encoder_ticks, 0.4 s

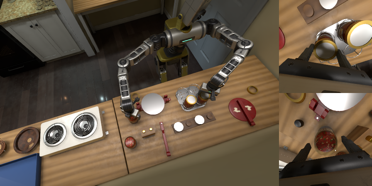R joints 91 68 -91 62 90 -90 35, 465 -538 108, 0 0 -100, 64 77 0, 102. L joints 99 10 -100 75 101 -85 -155, 488 8 126, 0 0 -100, -62 -78 0, 73. Torso joints 401. Base. Camera 767 -485 1030, -44 5 -89, 28 96 -9
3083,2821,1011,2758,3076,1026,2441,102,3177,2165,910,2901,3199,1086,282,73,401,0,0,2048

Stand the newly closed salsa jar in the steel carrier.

3083,2821,1011,2758,3076,1025,2441,102,3175,2164,910,2901,3197,1087,282,92,401,0,0,2048
